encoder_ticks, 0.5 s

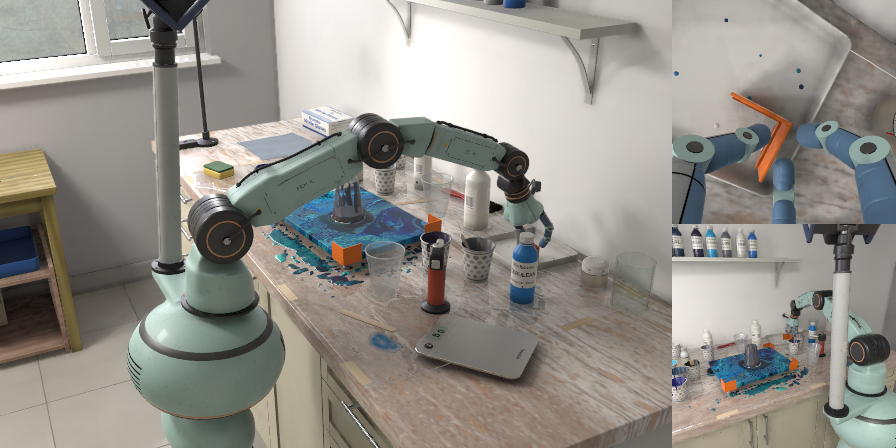R joints 7 57 50 2 46 86, 759 -87 973, 37 -3 -93, -7 -100 1, 25, tips 0 -20 146, 18 10 147, -18 10 147. Torso joints 311. Base. Camera -422 -1382 1800, 40 82 -41, 89 -45 -2
2124,2695,2617,2068,2576,3030,25,0,-20,146,18,10,147,-18,10,147,311,0,0,2048

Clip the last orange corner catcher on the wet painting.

2125,2721,2598,2068,2569,3029,25,0,-20,146,18,10,147,-18,10,146,311,0,0,2048
